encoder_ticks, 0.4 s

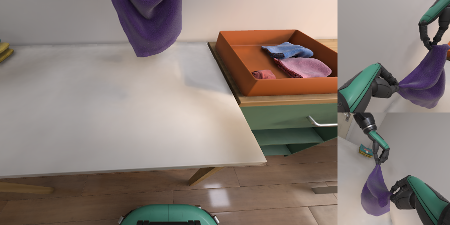R joints 121 26 -59 61 101 -72 -20, 696 -49 1068, 17 30 -94, 50 79 35, 0, tips 16 49 122, 24 64 126, 4 45 123, -13 50 122, -27 52 110. L joints -20 136 66 92 91 -50 39, 683 145 1068, 36 -10 -93, -90 23 -38, 0, tips 15 -40 125, 20 -51 126, 4 -52 125, -13 -47 121, -28 -49 109. Torso joints 80. Base. Head 0 32. Camera 246 0 1085, 59 0 -81, 0 -100 0
3427,2344,1381,2743,3195,1234,1822,0,16,49,122,24,64,126,4,45,123,-13,50,122,-27,52,110,1820,3592,2801,3095,3079,1476,2490,0,15,-40,125,20,-51,126,4,-52,125,-13,-47,121,-28,-49,109,80,0,0,2048,2047,2412

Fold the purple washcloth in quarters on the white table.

3435,2274,1393,2597,3199,1229,1724,0,20,75,106,20,42,118,5,41,120,-13,49,122,-28,52,110,1782,3618,2803,3031,3089,1522,2450,0,20,-77,106,19,-29,116,5,-43,120,-13,-47,121,-28,-49,109,80,0,0,2048,2048,2412
